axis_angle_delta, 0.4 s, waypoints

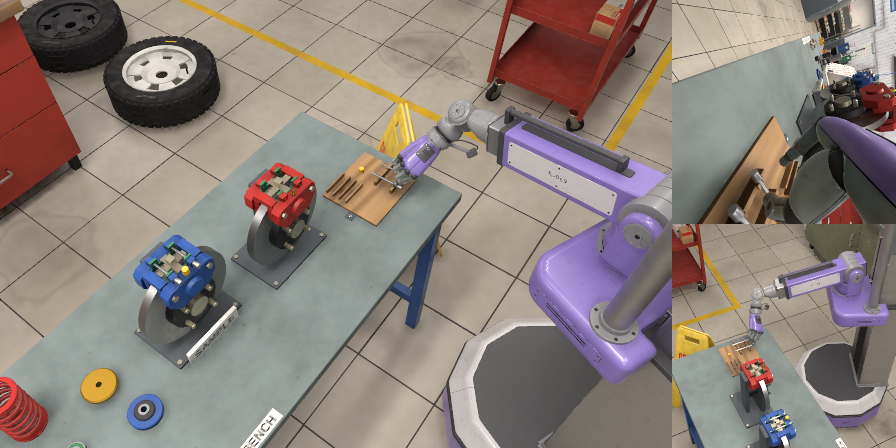R 570 220 68, 46 20 -86, -39 92 0, 17, tips 15 22 122, 16 73 123, 6 36 86, -8 31 78, -18 32 70. Base. Camera -232 889 1214, 52 -31 -79, -51 -86 0

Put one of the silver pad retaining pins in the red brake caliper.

position: 0.0 0.0 -0.8; rotation: -0.90 0.36 -0.23 0.5; gripper: 1.6; thumb: 0.0 0.0 0.0; index: 0.0 0.0 0.0; middle: 0.0 0.0 0.0; ring: 0.0 0.0 0.0; little: 0.1 0.0 0.0
base: 0.0 0.0 0.0
